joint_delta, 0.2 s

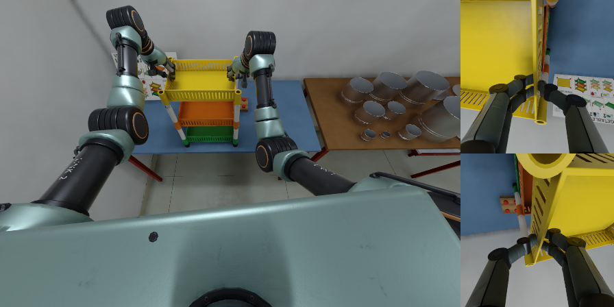R joints 42 -14 81 -1 -89 -83, 712 -93 418, 55 21 -81, -5 97 22, 0, tips 0 -7 144, 12 8 146, -12 7 147. L joints 63 -1 47 9 -93 -95, 748 194 417, 29 -17 -94, 14 98 -13, 0, tips 0 7 145, 12 -7 146, -12 -7 147. Torso joints 865. Base. Camera 119 -6 866, 45 -5 -89, -11 -99 0

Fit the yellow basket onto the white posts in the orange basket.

R493501500502507499500t500524486i500474483m500471482 L495500499500507499501t500473484i500524485m500527484 B500500500
